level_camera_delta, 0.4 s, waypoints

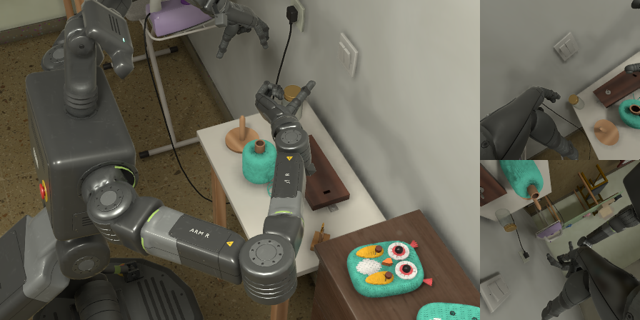R 108 1083 1187, 40 -16 90, -81 40 43, 72, tips 15 -12 123, 15 105 124, 6 44 74, -10 40 66, -21 39 59. L 6 1122 1364, 0 100 0, -93 0 -37, 96, tips 15 12 123, 23 -106 124, 6 -106 125, -10 -40 66, -22 -39 60. Base. Camera 1414, 0 75 66, 100 0 0

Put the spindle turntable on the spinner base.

R603524453506559575499t500500500i500500501m500500501r500500501l500500500 L500500500t500500500i500500500m500500500r500500500l500500500 B500500500
